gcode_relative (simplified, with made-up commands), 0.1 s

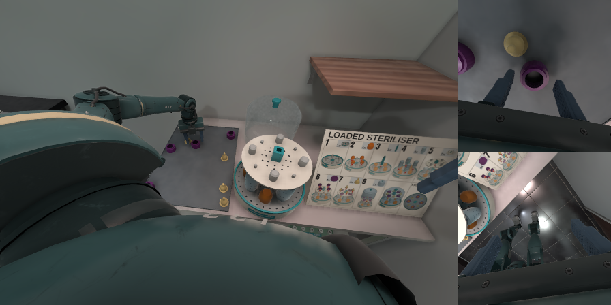R 404 -213 357, 0 0 -100, 0 -100 0, 110. L 443 523 50, 0 0 -100, 76 -65 0, 62. Base. Head 36 49. Camera 92 46 596, 53 39 -75, 59 -80 0

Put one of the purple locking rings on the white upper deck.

T2 G91 G1 X-0.3 Y0.7 Z-6.5 A0.3 B-0.4 C0.0 S62.0
